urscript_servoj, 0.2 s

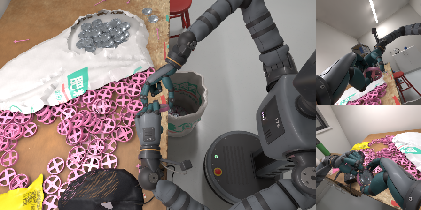R joints -37 134 44 108 138 -21 45, 476 -41 904, -7 76 -65, 100 9 -1, 57, tips 16 9 124, 24 82 126, 6 81 125, -10 43 56, -22 42 50. L joints 64 29 -42 79 137 -57 -55, 479 -29 913, -6 -86 -51, -11 51 -85, 0, tips 18 -38 106, 19 -52 108, 6 -44 66, -10 -40 59, -21 -40 53. Torso joints 471. Camera 431 276 1511, 7 -46 -88, -100 -4 -6
servoj([-0.6457, 2.3329, 0.7756, 1.8833, 2.4008, -0.3662, 0.7808]) # right
rq_move(103) # right
set_thumb([0.016, 0.009, 0.124]) # right
set_index([0.024, 0.082, 0.126]) # right
set_middle([0.006, 0.081, 0.125]) # right
set_ring([-0.010, 0.043, 0.056]) # right
set_little([-0.022, 0.042, 0.050]) # right
servoj([1.1166, 0.5062, -0.7300, 1.3853, 2.3947, -0.9932, -0.9587]) # left
rq_move(255) # left
set_thumb([0.018, -0.038, 0.106]) # left
set_index([0.019, -0.052, 0.108]) # left
set_middle([0.006, -0.044, 0.066]) # left
set_ring([-0.010, -0.040, 0.059]) # left
set_little([-0.021, -0.040, 0.053]) # left
set_torso([0.471])

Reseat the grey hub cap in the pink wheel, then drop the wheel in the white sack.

servoj([-0.6488, 2.3325, 0.7741, 1.8840, 2.4001, -0.3679, 0.7791]) # right
rq_move(142) # right
set_thumb([0.016, 0.043, 0.117]) # right
set_index([0.022, 0.064, 0.123]) # right
set_middle([0.006, 0.065, 0.121]) # right
servoj([1.1192, 0.5073, -0.7290, 1.3871, 2.3963, -0.9932, -0.9562]) # left
set_thumb([0.020, -0.056, 0.094]) # left
set_index([0.023, -0.035, 0.094]) # left
set_middle([0.006, -0.044, 0.065]) # left
set_ring([-0.010, -0.041, 0.057]) # left
set_little([-0.021, -0.041, 0.052]) # left
